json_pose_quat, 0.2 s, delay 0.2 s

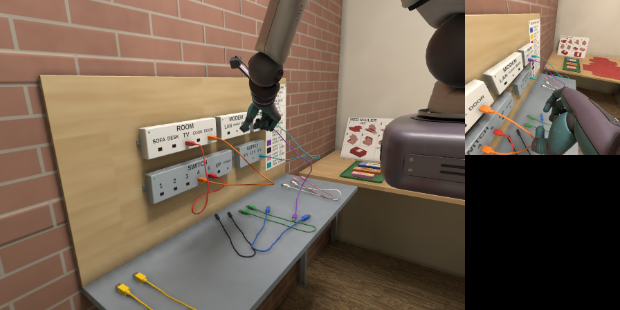R 533 -82 1155, 56 -1 -83, -1 -100 0, 16, tips 17 25 107, 17 69 108, 6 43 74, -10 40 66, -22 39 59. Base. Camera 80 568 1278, 61 -76 -24, -79 -62 -4
{"arm": {"position": [0.533, -0.082, 1.155], "rotation": [0.001, 0.957, -0.007, 0.292], "gripper": 0.016, "thumb": [0.017, 0.025, 0.107], "index": [0.017, 0.069, 0.108], "middle": [0.006, 0.043, 0.074], "ring": [-0.010, 0.040, 0.066], "little": [-0.022, 0.039, 0.059]}, "base": [0.000, 0.000, 0.000]}

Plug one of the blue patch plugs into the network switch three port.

{"arm": {"position": [0.439, -0.092, 1.154], "rotation": [0.037, 0.943, -0.142, 0.297], "little": [-0.021, 0.039, 0.059]}}
